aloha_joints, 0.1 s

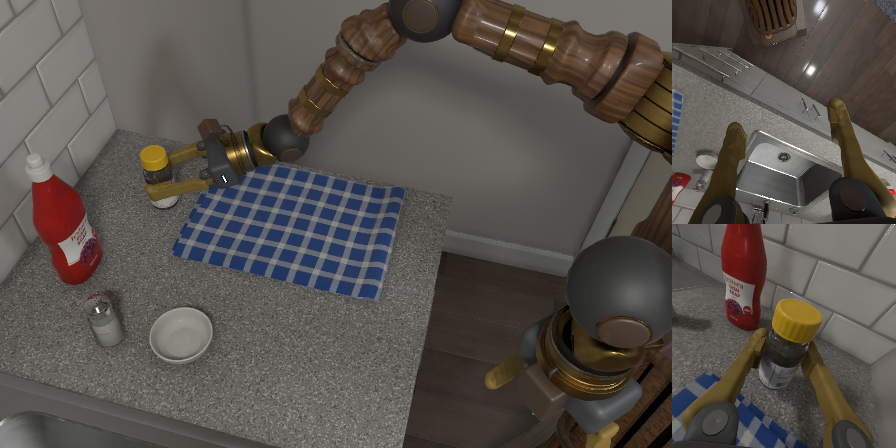R joints 117 47 -9 77 144 -45 9, 595 -643 78, 92 -30 -24, -31 -95 0, 38. L joints 148 -7 41 88 -18 -64 47, 430 -15 235, 0 0 -100, 0 100 0, 100. Torso joints 437. Camera 723 97 789, -34 -56 -76, -86 50 2
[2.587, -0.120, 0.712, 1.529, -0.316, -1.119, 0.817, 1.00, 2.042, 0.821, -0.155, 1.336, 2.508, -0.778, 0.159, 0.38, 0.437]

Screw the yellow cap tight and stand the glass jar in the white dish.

[2.587, -0.121, 0.712, 1.528, -0.316, -1.119, 0.817, 1.00, 2.106, 0.821, -0.182, 1.364, 2.502, -0.757, 0.151, 0.28, 0.437]
